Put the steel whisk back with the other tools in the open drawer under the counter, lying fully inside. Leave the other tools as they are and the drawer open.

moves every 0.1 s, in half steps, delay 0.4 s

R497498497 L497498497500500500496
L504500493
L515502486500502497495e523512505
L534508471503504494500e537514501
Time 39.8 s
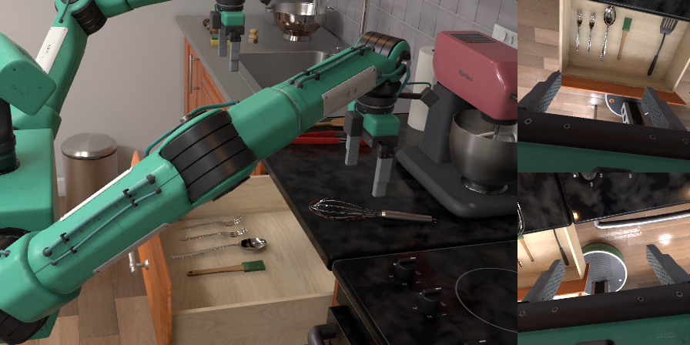C527 R551631510499600500526500404110e486593445 L487625643499600500526500403110e398598650

R500500497 L556514456502504491496e549504488
L574518442502504491500e558494474
L582520436502506489496e564492468
L584524433504508487500e565494467
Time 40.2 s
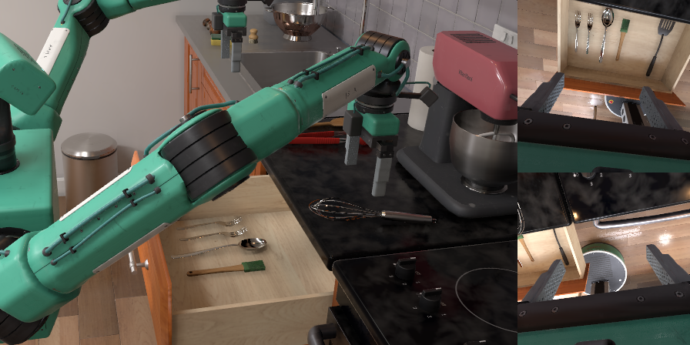C527 R551631510499600500526500404110e486593445 L491627641501600500524500403102e401599650

L586524435504508487497e568498464
L586524435501506487500e570500461
L586524435501506487496e569504460
L586526435502506486500e570508458
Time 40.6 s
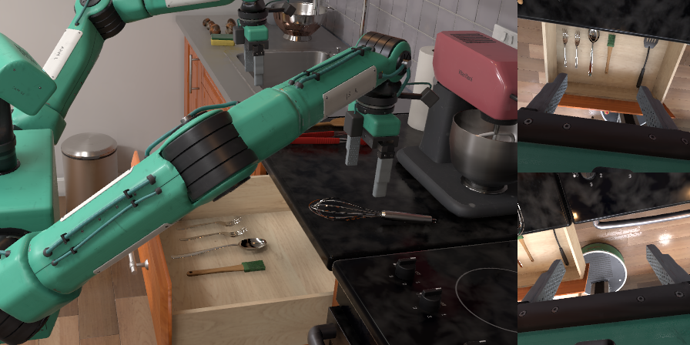C527 R551631510499600500526500404110e486593445 L508631628508600502520500402094e413598644

L586526435502506486496e570510455
L586526435502508486500e570514453
L586526435501508487496e571518448
L585530436501506487500e571522448
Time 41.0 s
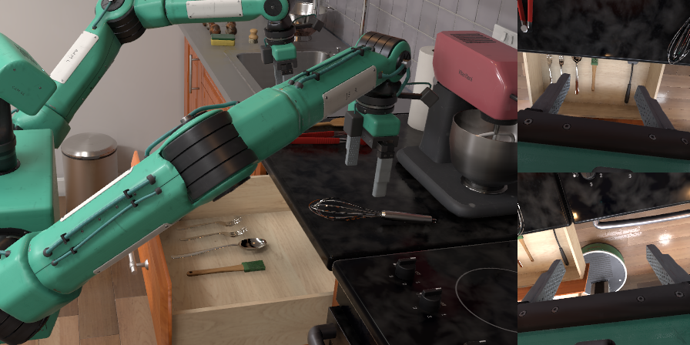C527 R551631510499600500526500404110e486593445 L526637615516599503516500401087e427598636

L585530436502506486496e570526447
L585530436502506486500e568530443
L582532436501506487496e568534437
L583534438501506487500e566540436
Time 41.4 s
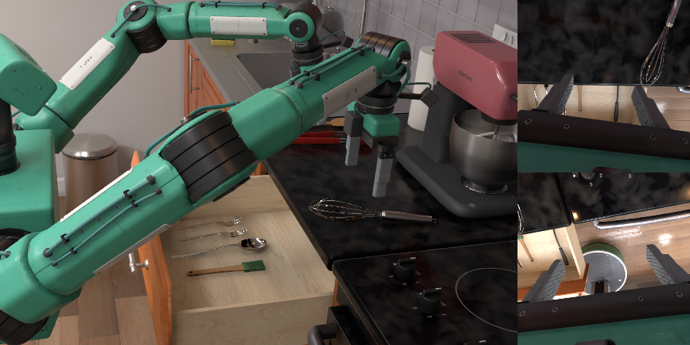C527 R551631510499600500526500404110e486593445 L542643603524597502511500401079e438600628

L582538439501508487496e566546433
L581542441501508487500e563552430
L579546442501506487497e561558426
L571550448501504487500e557562431
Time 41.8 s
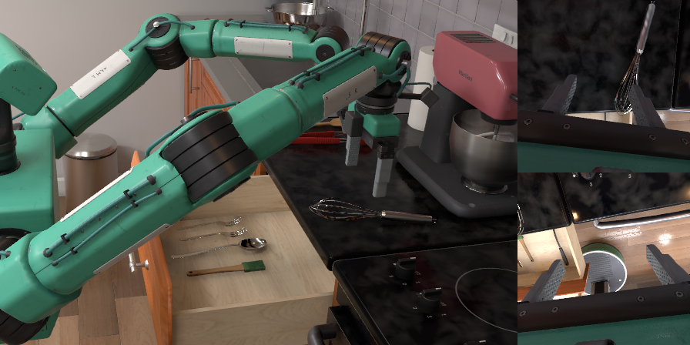C527 R551631509499600500526500404110e486593445 L560650590532595502507500400071e451605617

L560554454502504489496e546562437
L541548470501504493500e532554453
L519536485500502494500
L506520497
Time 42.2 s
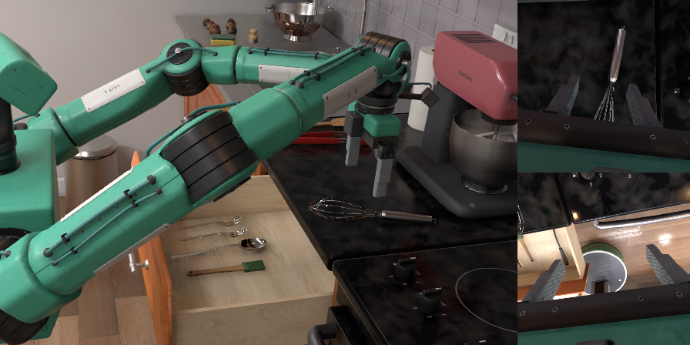C527 R551631509499600500526500404110e486593445 L580661576540591500501500400064e467618599

hold
hold
L497498500
hold
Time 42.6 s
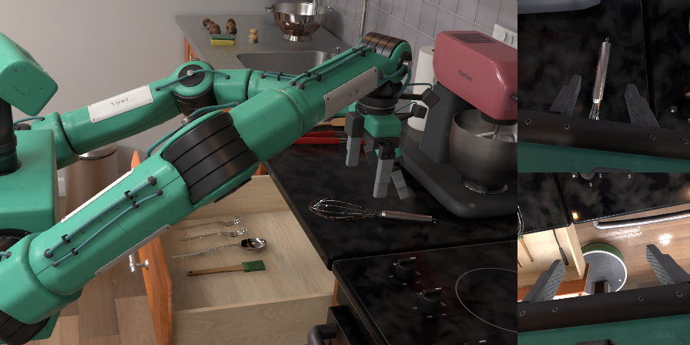C527 R551631509499600500526500404110e486593445 L586669571544590500500500400060e471624594

hold
L493496502
hold
hold
hold
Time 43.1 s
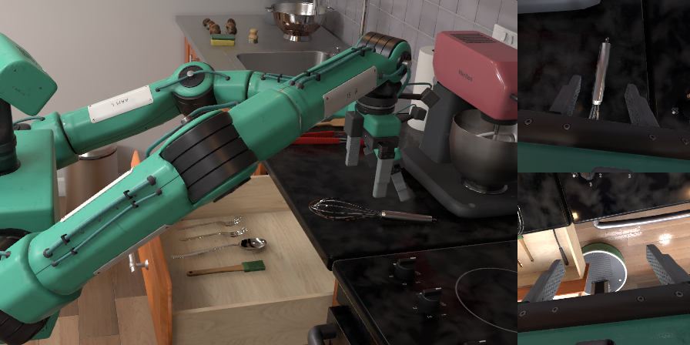C527 R551631509499600500526500404110e486593445 L586670571544590500500500400060e471625594

L497510500
L497522500
L497542503
L499556504
